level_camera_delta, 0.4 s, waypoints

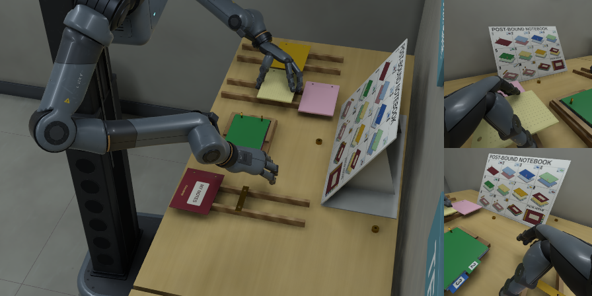R 51 1221 1271, 0 88 48, 100 4 -9, 96, tips 17 -12 122, 29 104 124, 6 106 125, -18 106 121. L 144 1231 1630, -6 81 -58, -94 15 30, 96, tips 17 13 122, 28 -97 126, 6 -107 125, -18 -105 121. Base. Camera 1288, -1 67 74, 100 2 0

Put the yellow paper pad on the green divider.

R500500500t500500500i500502500m500500500r500501500 L430475376502499500487t500497501i500499499m500501500r500501500 B500500500
